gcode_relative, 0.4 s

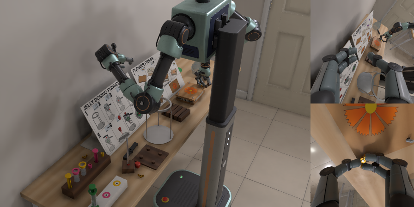R 152 -395 50, 0 0 -100, 93 -36 0, 3, tips 0 -11 129, 12 12 130, -12 6 130. L 398 134 388, 6 -80 -59, -89 -32 34, 25, tips 0 22 145, 12 -20 146, -12 -21 146. Base. Camera -540 1472 1229, 41 -72 -56, -87 -50 1

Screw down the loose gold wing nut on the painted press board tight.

T1 G91 G1 X0.0 Y0.7 Z0.0 A-0.4 B0.1 C-46.6 S0.0
T2 G91 G1 X0.0 Y0.0 Z0.0 A0.0 B0.0 C0.0 S25.6
